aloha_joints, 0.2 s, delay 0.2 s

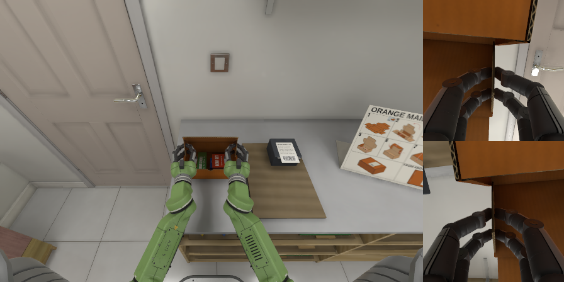R joints -24 -29 34 96 -47 -40 -20, 582 -101 990, 99 -7 -13, 8 100 6, 0, tips 18 -6 145, 18 6 146, -18 6 146, -18 -5 146. L joints -22 -26 28 100 -44 -38 -25, 583 108 989, 99 6 -13, -7 100 -5, 0, tips 19 5 145, 18 -7 145, -18 -7 146, -18 5 146. Torso joints 724. Base. Head 0 48. Camera 110 0 1570, 67 0 -74, 0 -100 0
[-0.391, -0.450, 0.484, 1.751, -0.770, -0.655, -0.429, 0.00, 0.019, 0.005, 0.145, 0.018, -0.007, 0.145, -0.018, -0.007, 0.146, -0.018, 0.005, 0.146, -0.425, -0.500, 0.595, 1.677, -0.821, -0.694, -0.352, 0.00, 0.018, -0.006, 0.145, 0.018, 0.006, 0.146, -0.018, 0.006, 0.146, -0.018, -0.005, 0.146, 0.724, 0.000, 0.000, 0.000, -0.002, 0.839]

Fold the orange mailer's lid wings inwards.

[-0.388, -0.383, 0.284, 1.768, -1.215, -0.508, -0.067, 0.00, 0.019, -0.024, 0.124, 0.018, 0.036, 0.111, -0.018, 0.036, 0.110, -0.018, -0.038, 0.109, -0.430, -0.423, 0.380, 1.697, -1.259, -0.571, 0.013, 0.00, 0.019, 0.024, 0.124, 0.018, -0.037, 0.110, -0.018, -0.036, 0.110, -0.018, 0.037, 0.111, 0.724, 0.000, 0.000, 0.000, -0.002, 0.839]
